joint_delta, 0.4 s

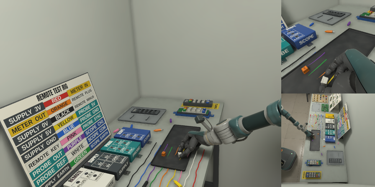R joints 95 -20 130 118 11 -6 -32, 378 -499 22, 47 -49 -73, -72 -69 0, 14, tips 15 27 124, 15 67 125, 7 44 74, -10 40 66, -22 40 59. Torso joints 633. Base. Camera 1067 -65 561, -70 -64 -32, -65 76 -10

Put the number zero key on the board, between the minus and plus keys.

R493499498496480500525499i500500500m500500500r500500500l500500499 T498 B500500500
